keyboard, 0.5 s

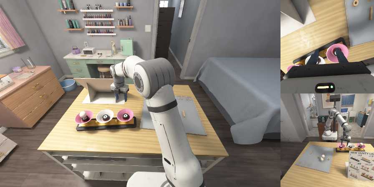R -135 505 560, 0 100 0, 95 0 -32, 57. Base. Camera 1514, 0 63 78, 100 0 0

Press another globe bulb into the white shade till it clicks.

> d108 w39 e9
